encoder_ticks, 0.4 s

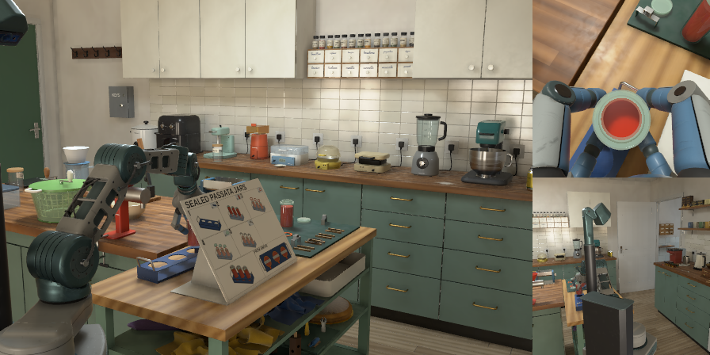R joints -83 27 38 66 -16 43 127, 367 707 128, 12 54 -83, 57 -72 -38, 55, tips 0 -36 157, 37 0 157, 0 38 157, -38 0 157. Torso joints 579. Base. Camera 362 -1028 578, 13 98 -17, 99 -13 1
1109,2360,2484,2803,1862,2532,3488,55,0,-36,157,37,0,157,0,38,157,-38,0,157,579,0,0,2048

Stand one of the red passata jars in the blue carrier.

1107,2363,2485,2812,1864,2522,3484,40,0,-18,151,5,4,144,-4,0,137,-1,4,138,579,0,0,2048
